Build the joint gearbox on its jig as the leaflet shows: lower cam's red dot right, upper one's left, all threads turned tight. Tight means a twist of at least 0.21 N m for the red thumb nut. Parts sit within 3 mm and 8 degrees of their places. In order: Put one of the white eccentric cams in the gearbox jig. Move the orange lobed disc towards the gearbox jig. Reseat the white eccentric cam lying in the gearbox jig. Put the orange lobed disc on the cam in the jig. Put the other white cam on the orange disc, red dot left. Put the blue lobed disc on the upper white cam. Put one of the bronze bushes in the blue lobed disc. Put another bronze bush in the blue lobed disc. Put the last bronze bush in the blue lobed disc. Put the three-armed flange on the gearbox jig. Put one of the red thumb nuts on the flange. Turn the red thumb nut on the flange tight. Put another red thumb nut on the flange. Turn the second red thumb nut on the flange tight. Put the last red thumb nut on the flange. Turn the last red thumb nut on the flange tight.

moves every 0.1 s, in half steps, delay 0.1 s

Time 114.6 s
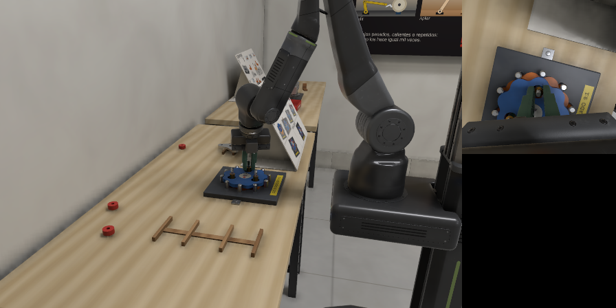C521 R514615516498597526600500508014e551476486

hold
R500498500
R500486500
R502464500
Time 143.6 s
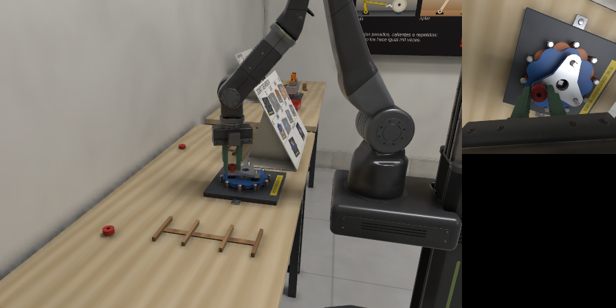C521 R502611503500600500600500506026e551476486

R502500502500612500500
R502500502500612500500
R502500502500604500511
R502500502500564500500
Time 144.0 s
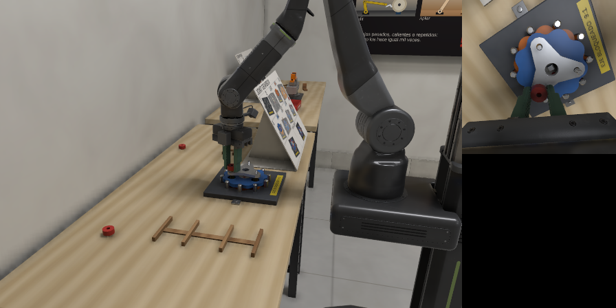C521 R502611503500600500570500429026e551476486

hold
hold
R502498500500492500500
R502498500500452500500
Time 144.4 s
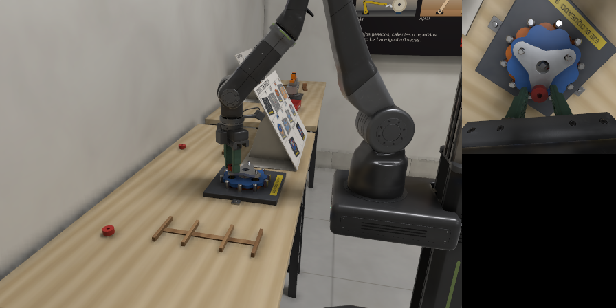C521 R502611504500600500548500412037e550476486

R502498500500408502500
R502500500500390502500
R502500500502386500500
R500498500502384500500
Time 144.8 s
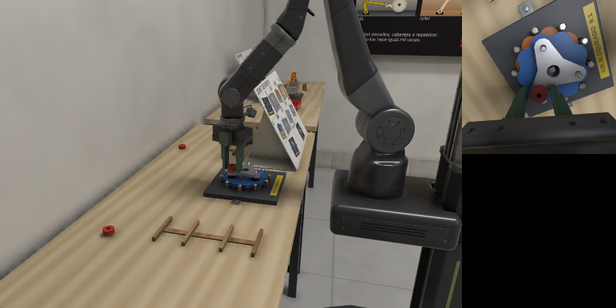C521 R502611504500600500588500452037e551476486

R500498500500386500500
R502498500500386500500
R502500500500386498500
R502500500500386500500
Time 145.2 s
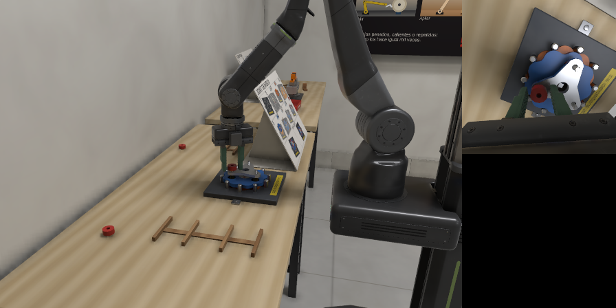C521 R502611504500600500593500537037e551476486

R502500500500386500500
R502498500502386500500
R502498500502386500500
R502498500500386500500
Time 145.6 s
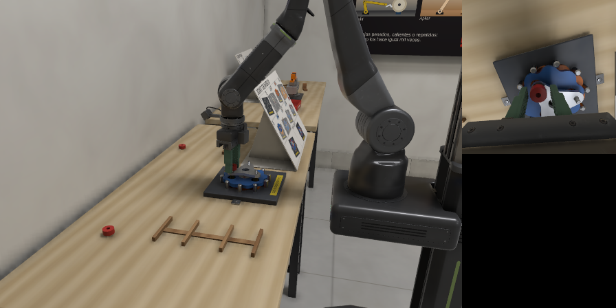C521 R502611503500600500532500595037e551476486

R502498500500384500500
R502500500500384500500
R502500500502386500500
R500500500502386500500
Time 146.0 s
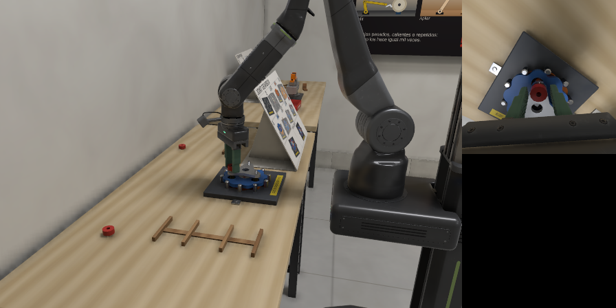C521 R502611503500600500447500585037e551476486

R502498500500386500500
R502498500500386500500
R502498500500386500500
R502500500502386500500
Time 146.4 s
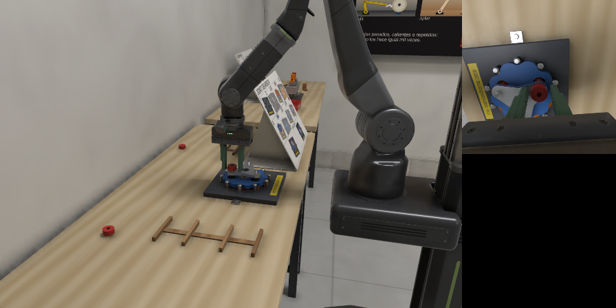C521 R502611503500600500401500515037e551476486

R502500500502386500500
R502498500500386500500
R500498500500394500482
R500498500500434500500
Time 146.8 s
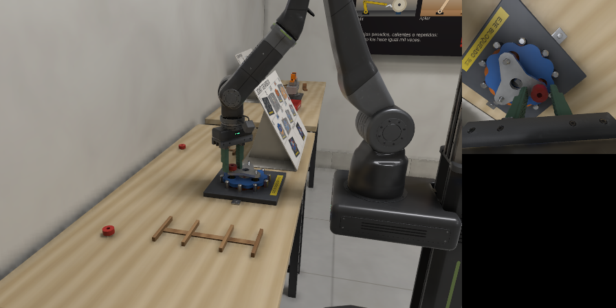C521 R502611503500600500425500434037e551476486

R502500500500476500500
hold
hold
hold
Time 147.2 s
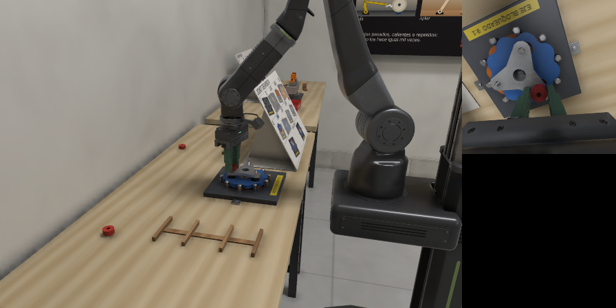C521 R502611503500600500448500415027e551476486

hold
R502500500500500500490
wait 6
R502500502500550500500
R502500502500598500500
R502500500500612500500
R502500500500614500500
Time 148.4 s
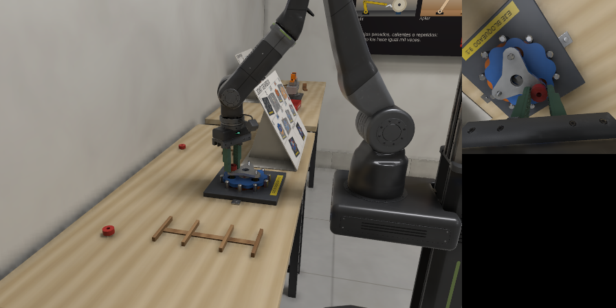C521 R502611503500600500421500439026e551476486

R502500500500614502500
R502500500500614502500
R502500500500614502500
R502500500500616502500
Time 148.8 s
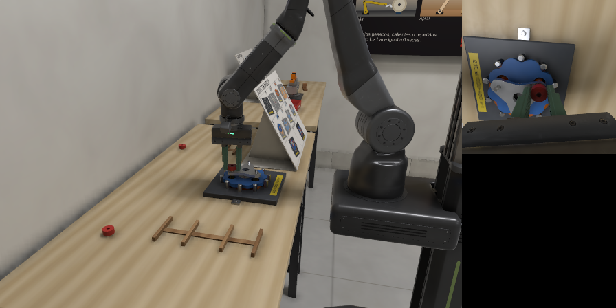C521 R502611503500600500402500521026e551476486

R502500500500616502500
R502500500500614502500
R502500500500614502500
R502500502500614502500
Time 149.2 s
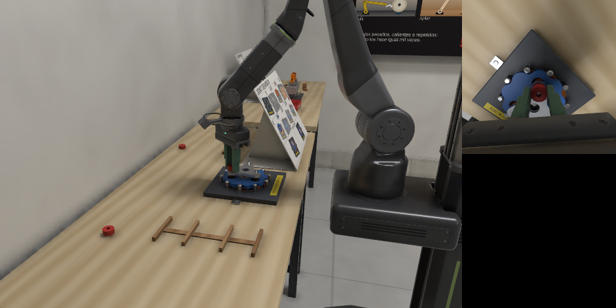C521 R502611503501600500453500588026e550476486

R502500502500614502500
R502500502500614502500
R502500502500616502500
R502500502500616502500
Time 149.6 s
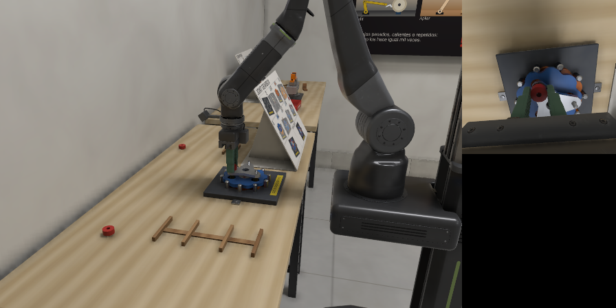C521 R502611503500600500537500593026e550476486

R502500502500614500500
R502500502500614500500
R502500502500614502500
R502500502500614500500
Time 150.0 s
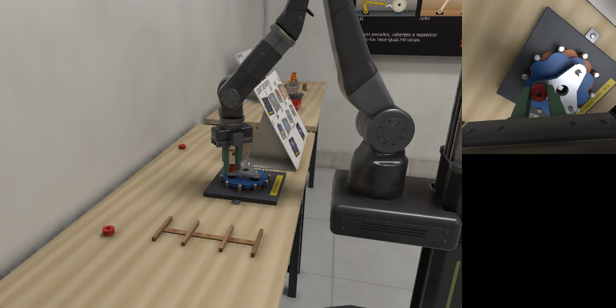C521 R502611503500600500595500531026e550476486

R502500502500614500500
R502500502500614500500
R502500502500616500500
R502500502500608500511
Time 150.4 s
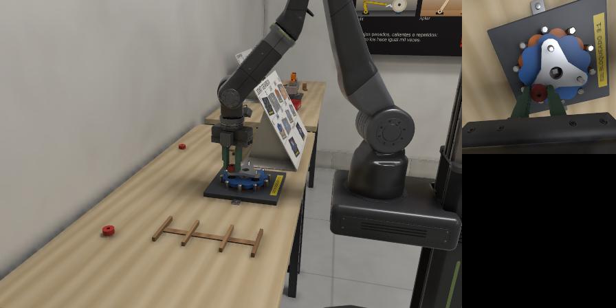C521 R502611503500600500585500447026e550476486

R502500502500566500500
R502500502500522500500
hold
R502498500500492502500
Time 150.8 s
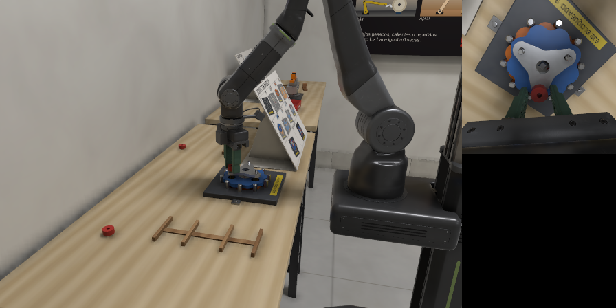C521 R502611504500600500547500412037e550476486

R502498500500452502500
R502498500502408500500
R502500500502388500500
R502500500500386500500
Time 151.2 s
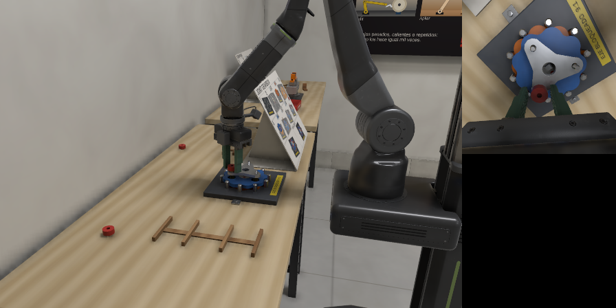C521 R502611504500600500575500434037e551476486

R502498500500386498500
R502498500500386498500
R500500500500386500500
R502500500500386500500
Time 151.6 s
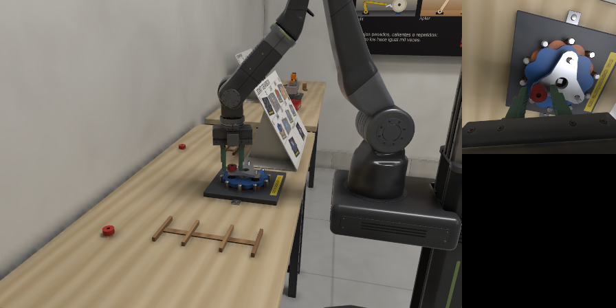C521 R502611503500600500599500516037e550476486

R502498500500386500500
R502498500500386500500
R502498500500384500500
R502500500500384500500
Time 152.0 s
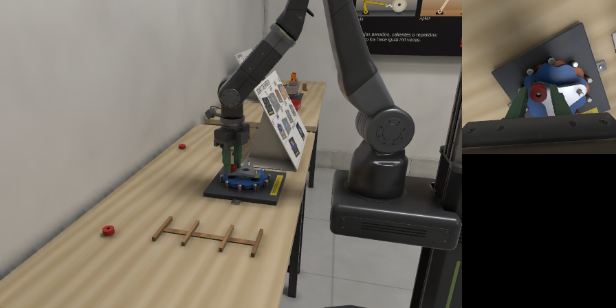C521 R502611503500600500552500586037e550476486

R500500500500386500500
R500498500502386500500
R502498500502386500500
R502498500500386500500
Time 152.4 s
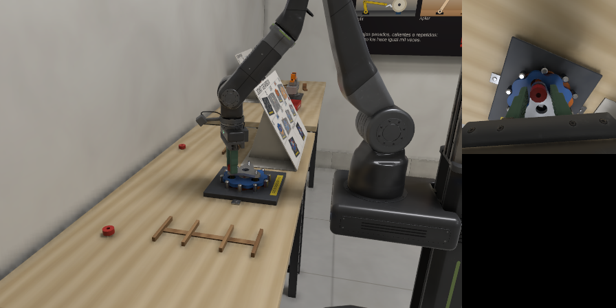C521 R502611503500600500467500594037e550476486

R502500500500386500500
R502500500500386500500
R502500500500386500500
R502498500500386500500
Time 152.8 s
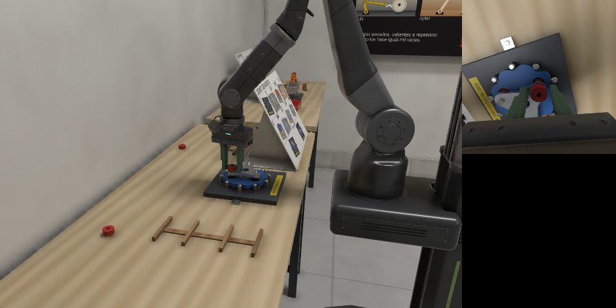C521 R502611503500600500407500536037e550476486

R502498500500386500500
R502498500500386500500
R502500500500386500500
R502500500500392500482
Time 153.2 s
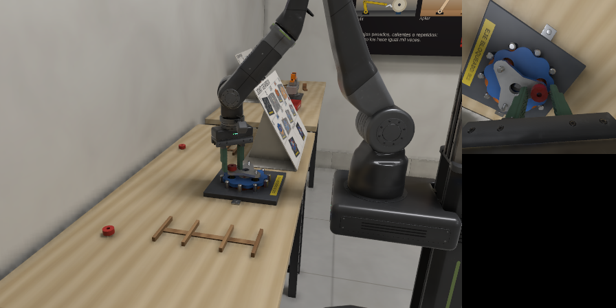C521 R502611503500600500412500452037e550476486

R502498500500434502500
R502498500500478502500
hold
hold
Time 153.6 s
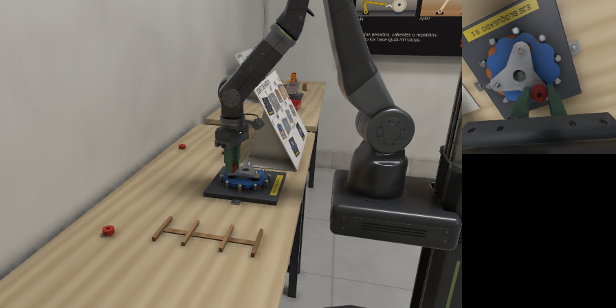C521 R502611503500600500448500415027e551476486

hold
hold
R502500502500500500490
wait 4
R502500502500548500500
R502500502500596500500
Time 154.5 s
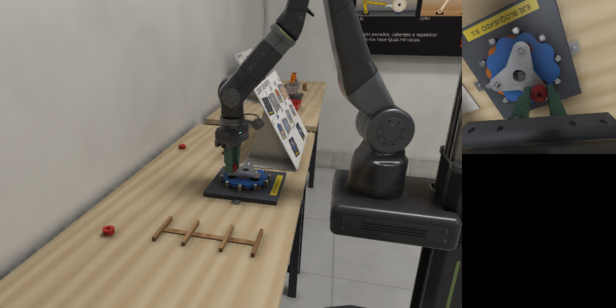C521 R502611503500600500444500417027e551476486

R502500502500614500500
R502500502500616500500
R502500502500616500500
R502500502500616500500
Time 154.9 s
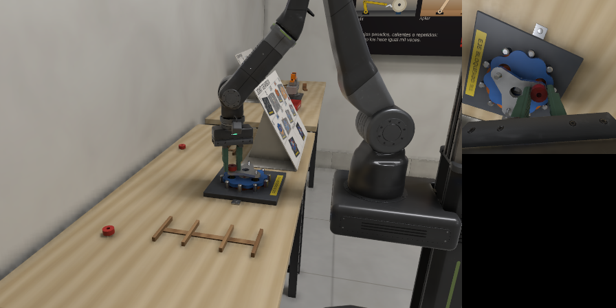C521 R502611503500600500401500488027e550476486

R502500502500616500500
R502500502498616500500
R502500502498616500500
R502500502500616500500
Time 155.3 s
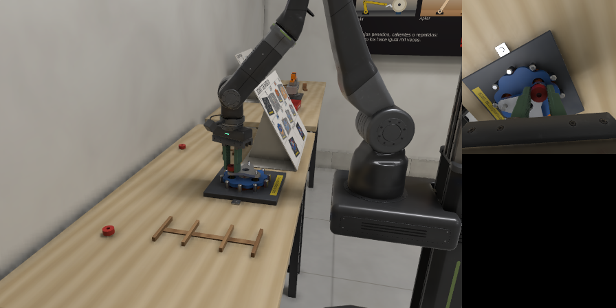C521 R502611503500600500427500569027e550476486

R502500502500616500500
R502500502500616500500
R502500502498614500500
R502500502500614502500
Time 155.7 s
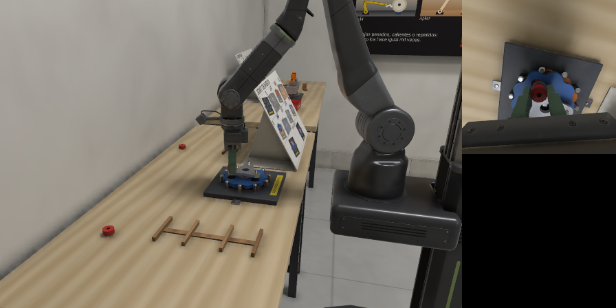C521 R502611503500600500506500600027e550476486

R502500502500616502500
R502500502500616502500
R502500502500616502500
R502500502500616502500
